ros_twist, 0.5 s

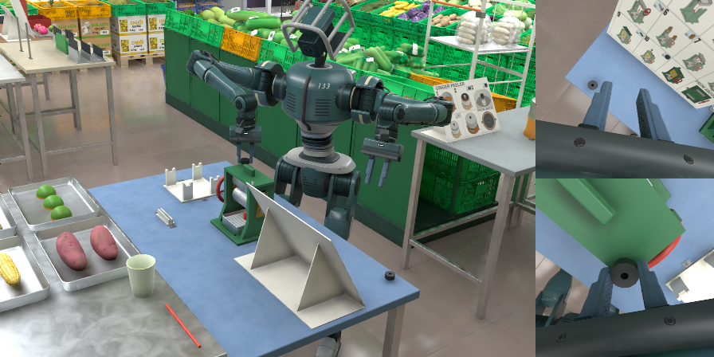R 424 -101 1079, 0 0 -100, 48 -88 0, 30. L 566 415 1166, 43 -1 -90, -4 -100 -1, 31. Base. Camera 2138 851 1861, -82 -41 -40, -46 89 3

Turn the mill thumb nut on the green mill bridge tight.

right_twist: {linear: {x: 0.000, y: 0.000, z: 0.000}, angular: {x: 0.02, y: 0.00, z: -2.21}}
right_gripper: {position: 0.020}
left_twist: {linear: {x: 0.000, y: 0.000, z: 0.000}, angular: {x: 0.00, y: 0.00, z: 0.00}}
left_gripper: {position: 0.031}
cmd_vel: {linear: {x: 0.000, y: 0.000}, angular: {z: 0.000}}
